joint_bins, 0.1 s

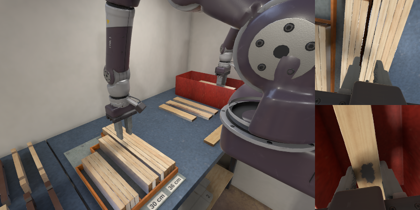R joints 41 66 -4 83 1 35 -41, 428 -509 110, 0 1 -100, -1 -100 -1, 46. L joints 1 55 3 105 0 17 -1, 462 196 105, 1 0 -100, 0 -100 0, 28. Torso joints 858. Base. Camera 31 448 456, 64 -63 -44, -71 -71 -2

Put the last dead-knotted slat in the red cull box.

128 134 129 124 128 125 128 99 128 128 128 128 128 128 128 77 128 128 128 128
